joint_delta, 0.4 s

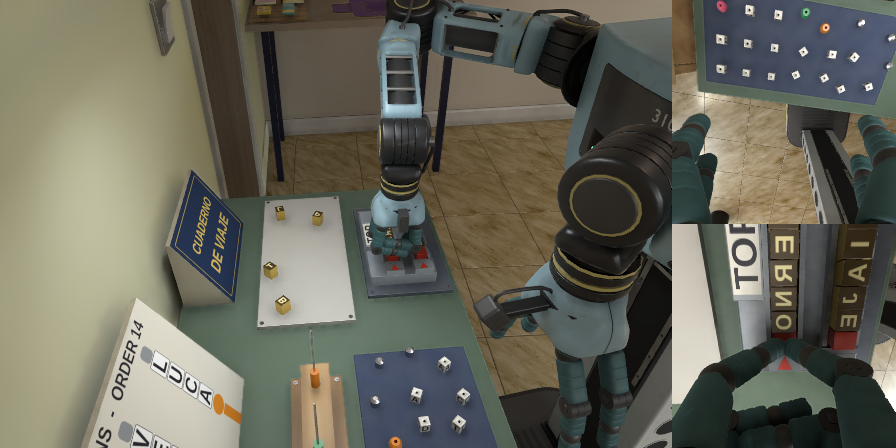R joints 98 44 -110 120 -92 76 83, 387 -130 932, 0 -1 -100, -99 13 0, 0, tips 19 -6 132, 19 7 131, -19 -19 81, -19 12 105. L joints 127 69 -109 128 -70 94 -32, 359 243 1090, 0 0 -100, 0 -100 0, 112, tips 19 66 131, 19 -66 131, -19 -66 131, -19 66 131. Torso joints 723. Base. Camera 607 480 1504, -15 -77 -62, -98 21 -3

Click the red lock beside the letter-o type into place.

R504509508509509502499500t500499498i500499498m500498504r500508490 L502502502503502502501500 B500500500
